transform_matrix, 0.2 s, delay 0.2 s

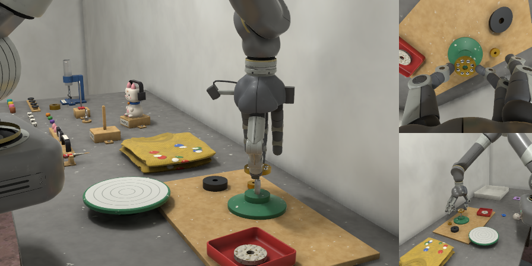R 565 -63 112, 0 0 -100, 77 64 0, 47, tips 0 -37 176, 30 95 176, 0 33 178, -30 97 176. Camera -114 -771 453, 58 77 -28, 80 -60 -1
matrix: -0.642 0.766 0.002 0.565 0.766 0.642 0.004 -0.063 0.002 0.004 -1.000 0.112; gripper: 0.047; thumb: 0.000 -0.037 0.176; index: 0.030 0.095 0.176; middle: 0.000 0.033 0.178; ring: -0.030 0.097 0.176

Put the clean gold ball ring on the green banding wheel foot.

matrix: -0.643 0.766 0.002 0.565 0.766 0.643 0.005 -0.064 0.003 0.005 -1.000 0.108; gripper: 0.032; thumb: 0.000 -0.028 0.174; middle: 0.000 0.019 0.175; ring: -0.030 0.098 0.176
